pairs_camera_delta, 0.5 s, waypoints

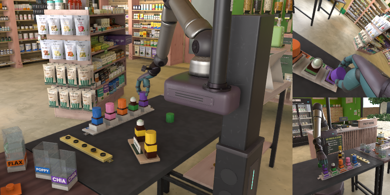R -17 -25 1628, -1 95 30, -72 -21 66, 34, tips 15 23 124, 24 71 125, 6 71 125, -10 41 58, -21 40 52. Base. Camera 582, 0 -95 -30

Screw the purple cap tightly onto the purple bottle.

position x=+0 y=+0 z=-1 rotation rx=-0.3 ry=+50.7 rz=+15.6 grip=-15 thumb thumb_x=+5 thumb_y=+36 thumb_z=-13 index index_x=-2 index_y=-20 index_z=-6 middle middle_x=-1 middle_y=-16 middle_z=-6 ring ring_x=+0 ring_y=+2 ring_z=-1 little little_x=+1 little_y=+0 little_z=+0 | base forward=+0 left=+0 turn_left=+0.0
